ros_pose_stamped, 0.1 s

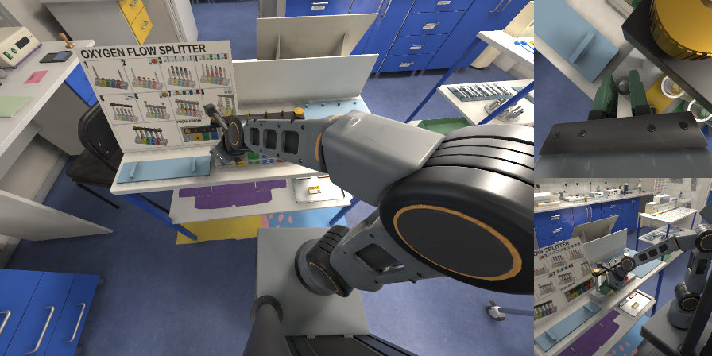R 363 301 67, 37 52 -77, 82 -57 0, 19. Base. Camera 8 166 495, 52 -1 -86, -1 -100 0
pose: {position: {x: 0.3631, y: 0.3008, z: 0.0675}, orientation: {x: -0.833, y: -0.436, z: -0.303, w: 0.156}}
gripper: {position: 0.0190}
base: {forward: 0.0000, left: 0.0000, turn_left: 0.000}

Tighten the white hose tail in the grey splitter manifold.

pose: {position: {x: 0.3634, y: 0.3008, z: 0.0678}, orientation: {x: -0.832, y: -0.438, z: -0.302, w: 0.157}}
gripper: {position: 0.0013}
